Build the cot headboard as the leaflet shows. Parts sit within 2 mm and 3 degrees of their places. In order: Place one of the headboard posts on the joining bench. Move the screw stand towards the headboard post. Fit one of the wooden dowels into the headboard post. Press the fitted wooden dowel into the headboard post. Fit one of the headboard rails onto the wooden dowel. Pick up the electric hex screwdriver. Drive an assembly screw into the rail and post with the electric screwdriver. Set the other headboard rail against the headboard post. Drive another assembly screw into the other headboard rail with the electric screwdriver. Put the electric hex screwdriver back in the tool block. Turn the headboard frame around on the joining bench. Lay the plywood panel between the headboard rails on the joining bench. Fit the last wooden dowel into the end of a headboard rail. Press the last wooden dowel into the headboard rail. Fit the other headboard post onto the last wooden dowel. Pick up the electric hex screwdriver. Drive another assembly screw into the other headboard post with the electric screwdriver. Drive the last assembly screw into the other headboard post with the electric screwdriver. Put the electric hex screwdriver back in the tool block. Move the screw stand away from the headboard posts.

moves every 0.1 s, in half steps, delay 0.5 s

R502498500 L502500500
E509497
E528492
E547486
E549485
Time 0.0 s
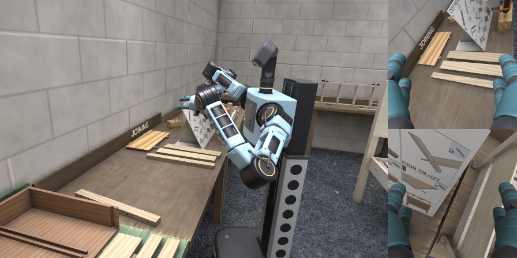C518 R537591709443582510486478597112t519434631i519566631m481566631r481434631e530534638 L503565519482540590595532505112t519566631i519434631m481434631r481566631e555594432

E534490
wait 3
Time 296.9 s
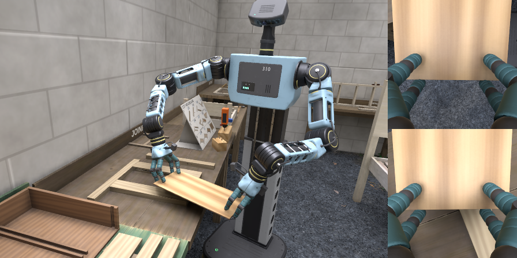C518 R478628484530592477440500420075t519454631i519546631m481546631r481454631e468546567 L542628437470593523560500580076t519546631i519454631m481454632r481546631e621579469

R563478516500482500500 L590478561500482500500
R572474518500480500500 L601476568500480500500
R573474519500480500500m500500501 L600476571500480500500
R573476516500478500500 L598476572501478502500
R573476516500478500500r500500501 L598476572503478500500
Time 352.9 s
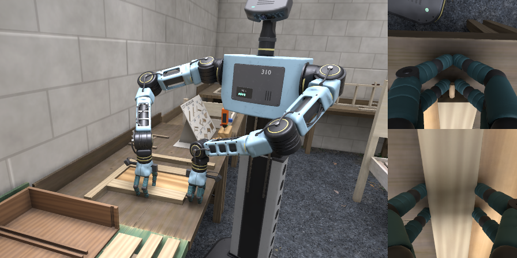C518 R455644483502600507527493596053t519465630i519534630m481534630r481465631e452543540 L507646470495600501473500404000t519506631i519493630m481490629r481510629e570563431

Lt500498499
Lt500499500r500496498
hold
Lt500499500i500502499m500503499r500498499
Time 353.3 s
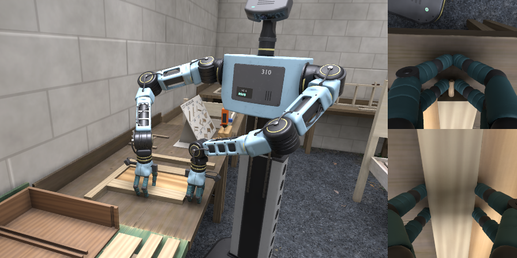C518 R455644483502600507528493596053t518465630i519534630m481534630r481465631e452543541 L506646471495600501473500404000t518506630i519494630m481489629r481509629e569563432

Lt500499500i500499500m500499500r500500501
Lt500502500i500498500m500498500r500502500
Lt500505500i500496500m500496500r500504500
Li500496500r500504500
Lr500501500
Li500497500m500501500r500499500
Lt500502500m500503500
L509500499
L524500496e509494482
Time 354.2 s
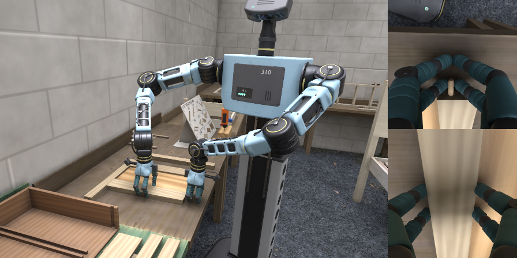C518 R455644483502600507528493596053t518465630i519534630m481534630r481465631e452543541 L506646471495600501473500404001t518509630i519492630m481486630r481512629e569563432

L531498488499500498500
L528496478498500494500
L517496476499502491500
L504496481499502491500t500499500
L493496490t500502501i500497501m500499501r500502501
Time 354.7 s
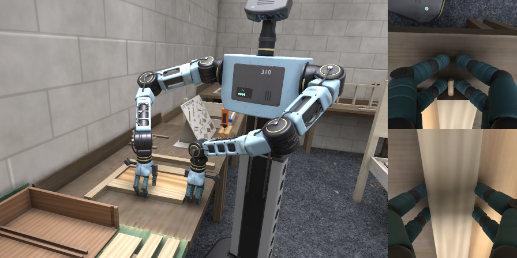C518 R455644483502600507528493596053t518465630i519534630m481534630r481465631e452543541 L506646471495600501473500404007t518512630i519489630m481487630r481512629e569563432

R505500504 L488498496498500497500t500503501i500496501m500497501r500503501
R507500503 L488498501r500504502
L488498504
R508500502 L489498505500500500500m500498501
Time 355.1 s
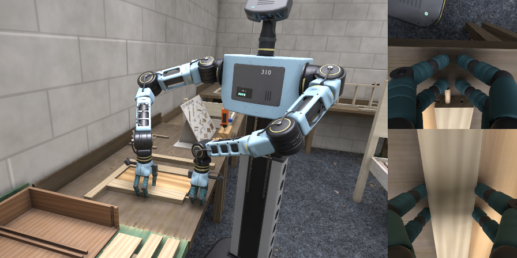C518 R455644483502600507528493596053t518465630i519534630m481534630r481465631e452543541 L510646467498600501473500404008t518512630i519488630m481488630r481512629e570561429

R510500500 L487498506
L486498507
R513500501 L484498509m500498500
L483498507
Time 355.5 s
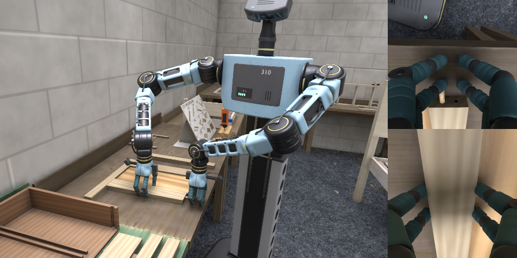C518 R455644483502600507528493596053t518465630i519534630m481534630r481465631e452543541 L508646466500600500472500404013t518515631i519486630m481486630r481514630e569561430

R514500500 L481498508
R516500499 L480498509m500498501
R518500497 L478496510
R519500496
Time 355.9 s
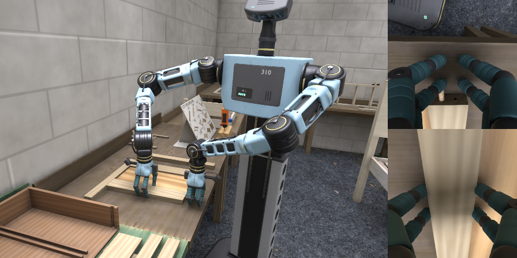C518 R455644483502600507528493596053t518465630i519534630m481534630r481465631e452543541 L507646467501600500472500404014t518515631i519485631m481485631r481515631e568561432

L482496510
hold
hold
hold
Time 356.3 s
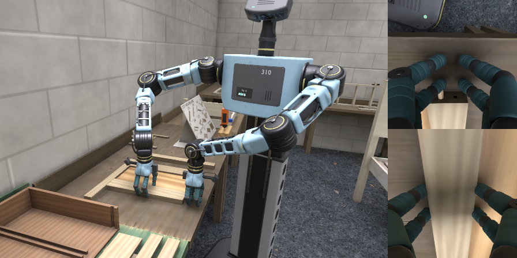C518 R455644483501600507528493596053t518465630i519534630m481534630r481465631e452543541 L505646467501600500472500404014t518515631i519485631m481484630r481515631e566561434

Lm500498501
hold
hold
R512500499 L493496505
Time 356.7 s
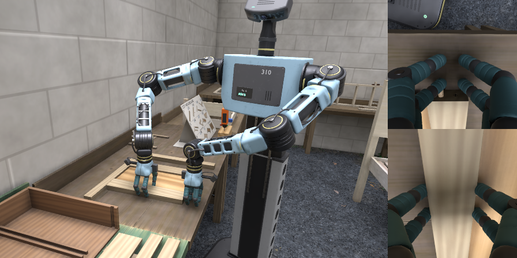C518 R455644483501600507528493596053t518465630i519534630m481534630r481465631e452543541 L504646467501600500471500404014t518515631i519485631m481485631r481515631e566561434

R506500501 L502496503
L510496500
R504500499 L518496497
L528496495
L536494492
L531496493m500501500
Lt500501500
hold
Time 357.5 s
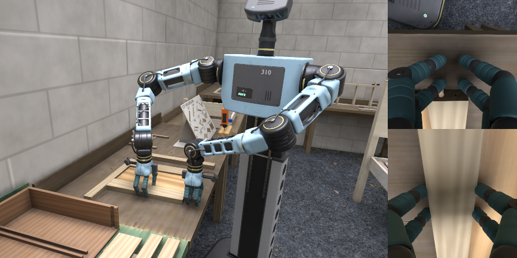C518 R455644483502600507528493596053t518465630i519534630m481534630r481465631e452543541 L505646467500600500472500404014t518515631i519485631m481484631r481515631e567561433

L504498499
hold
hold
Rt500523494i500465488m500465488r500535488
